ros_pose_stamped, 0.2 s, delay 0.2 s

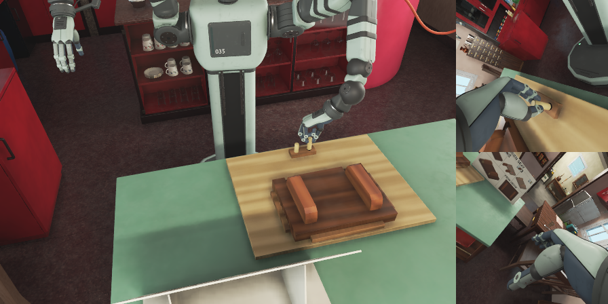R 371 -441 357, 0 0 -100, 100 0 0, 81, tips 13 -10 103, 18 89 104, 3 90 105, -11 90 102. L 431 240 72, 10 -3 -99, 21 98 -1, 6, tips 13 -30 104, 20 -48 105, 6 -50 105, -8 -34 51. Base. Camera 1311 -8 798, -76 -2 -65, 2 100 -5
right_pose: {position: {x: 0.3706, y: -0.4414, z: 0.3572}, orientation: {x: -0.707, y: -0.707, z: 0.001, w: 0.001}}
right_gripper: {position: 0.0806}
right_thumb: {thumb_x: 0.0125, thumb_y: -0.0103, thumb_z: 0.1033}
right_index: {index_x: 0.0178, index_y: 0.0890, index_z: 0.1043}
right_middle: {middle_x: 0.0033, middle_y: 0.0896, middle_z: 0.1053}
right_ring: {ring_x: -0.0105, ring_y: 0.0899, ring_z: 0.1022}
left_pose: {position: {x: 0.4313, y: 0.2399, z: 0.0717}, orientation: {x: 0.103, y: 0.993, z: -0.008, w: 0.050}}
left_gripper: {position: 0.0062}
left_thumb: {thumb_x: 0.0127, thumb_y: -0.0303, thumb_z: 0.1045}
left_index: {index_x: 0.0199, index_y: -0.0485, index_z: 0.1054}
left_middle: {middle_x: 0.0057, middle_y: -0.0497, middle_z: 0.1052}
left_ring: {ring_x: -0.0083, ring_y: -0.0338, ring_z: 0.0512}
base: {forward: 0.0000, left: 0.0000, turn_left: 0.000}

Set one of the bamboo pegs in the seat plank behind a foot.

right_pose: {position: {x: 0.3703, y: -0.4416, z: 0.3573}, orientation: {x: -0.707, y: -0.707, z: 0.000, w: 0.001}}
left_pose: {position: {x: 0.4650, y: 0.2670, z: 0.1003}, orientation: {x: 0.103, y: 0.993, z: -0.007, w: 0.053}}
left_gripper: {position: 0.0000}
left_thumb: {thumb_x: 0.0139, thumb_y: -0.0445, thumb_z: 0.0996}
left_index: {index_x: 0.0183, index_y: -0.0409, index_z: 0.1027}
left_middle: {middle_x: 0.0053, middle_y: -0.0428, middle_z: 0.1022}
left_ring: {ring_x: -0.0083, ring_y: -0.0338, ring_z: 0.0497}
